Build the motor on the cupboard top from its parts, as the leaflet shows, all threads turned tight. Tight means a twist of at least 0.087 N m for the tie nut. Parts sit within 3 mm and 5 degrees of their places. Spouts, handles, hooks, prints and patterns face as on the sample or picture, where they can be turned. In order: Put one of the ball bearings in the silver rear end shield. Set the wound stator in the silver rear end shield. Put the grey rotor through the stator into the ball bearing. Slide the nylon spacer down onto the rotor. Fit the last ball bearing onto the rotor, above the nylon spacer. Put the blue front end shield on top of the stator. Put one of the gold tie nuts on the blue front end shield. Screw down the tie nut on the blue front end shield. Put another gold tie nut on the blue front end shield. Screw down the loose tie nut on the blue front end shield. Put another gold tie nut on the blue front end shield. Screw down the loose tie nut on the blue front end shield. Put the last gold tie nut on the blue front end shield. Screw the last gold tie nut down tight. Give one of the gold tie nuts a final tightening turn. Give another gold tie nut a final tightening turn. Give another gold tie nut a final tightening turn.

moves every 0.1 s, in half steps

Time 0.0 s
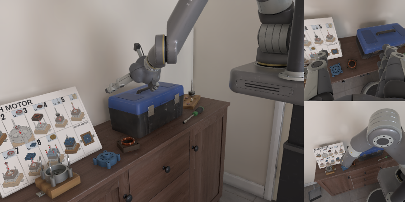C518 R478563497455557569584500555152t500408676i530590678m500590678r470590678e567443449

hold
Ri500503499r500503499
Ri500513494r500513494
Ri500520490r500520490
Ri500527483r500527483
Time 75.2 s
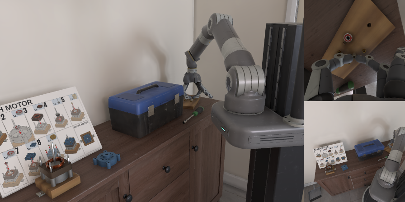C518 R562630654500600500597500522006t500484658i530620661m500513660r470620661e581512570

R500494498t500503498i500497503m500494497r500497503
R500484498t500504498i500498502r500498502
R500480500t500505498i500498502m500493498r500498502
R500478502i500495503m500493497r500495503
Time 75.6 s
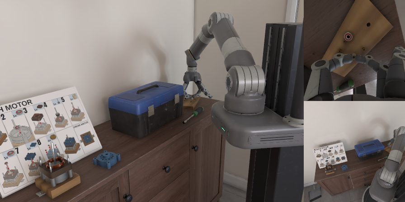C518 R562627654500600500597500522005t500484658i530615665m500512660r470615665e581511569

R500462502i500495504r500495504
R500446500t500505497i500494504m500492496r500494504
R500462498i500493504r500493505
R500488498i500495503r500495503
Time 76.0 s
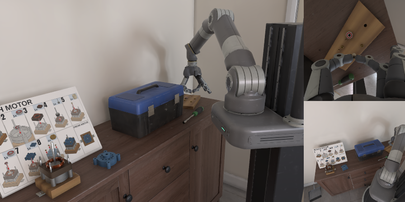C518 R562618654500600500597500522005t500484658i530607671m500512660r470608670e580507566

Ri500496502r500498501
Ri500495502r500501499
R498496498
R495484493i500495502
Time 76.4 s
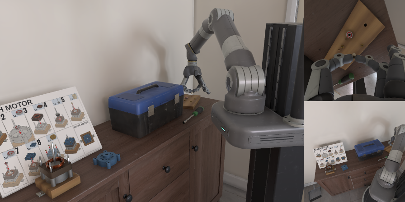C518 R562618654500600500597500522005t500484658i530600674m500512660r470602674e580507566

R489466487500498500500i500494503
R481440474
R474422461502496500500e499444456
R469410454506496501500e502432440
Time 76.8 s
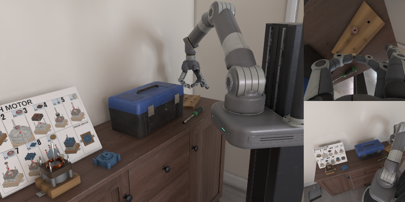C518 R558606648500600501597499524005t500484658i530595676m500512660r470602674e580498559

R469404451510496503500
R463404446516494504500
R460410440520494504500
R453420431523494506500
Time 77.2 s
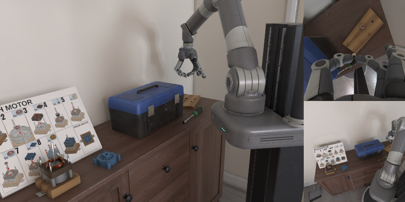C518 R550585637497599514596499528005t500484658i530595677m500512660r470602674e579480540

R450432424527492509500
R444446418527492511500
R441456413525492513500
R439466409523492512500
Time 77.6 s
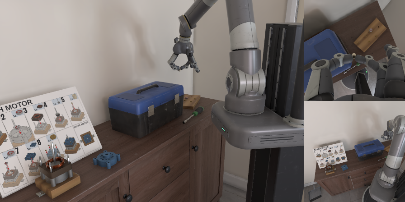C518 R537573619488593534594500534005t500484658i530595677m500512660r470602674e580467512

R439474407519492512500
R437482407515490514500
R437488409509490513500
R435494411501490510500
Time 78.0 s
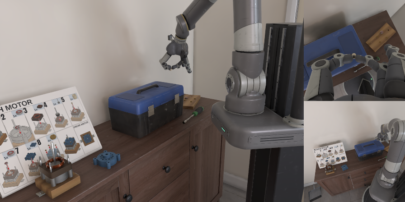C518 R523568598477587544592504540005t500484658i530595677m500512660r470602674e581463490

R435496411497488508500
R435498411495488508500
R435500409493488507500e502502458
R433500409493488507500
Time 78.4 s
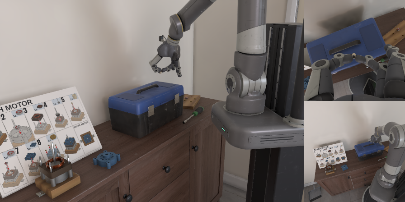C518 R508567578468586540587510548005t500484658i530595677m500512660r470602674e582464479

R435500411491488507500
R435500411491488507500
R435502411491488505500
R433500409491486505500
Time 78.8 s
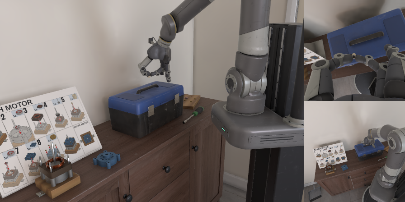C518 R494568557461586532582517554005t500484658i530595677m500512660r470602674e583464473

R433500409491486507500
R435500411491488507500
R433500411489488505500
R431500410490488503500
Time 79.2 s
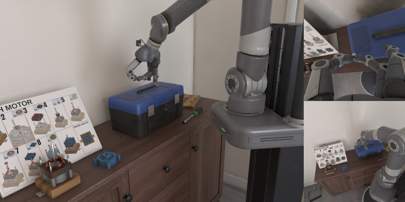C518 R479568536455587523576524560005t500484658i530595677m500512660r470602674e584464472

R433500411492488503500
R433500411492488503500
R435504411490488499500
R434506415489488493500
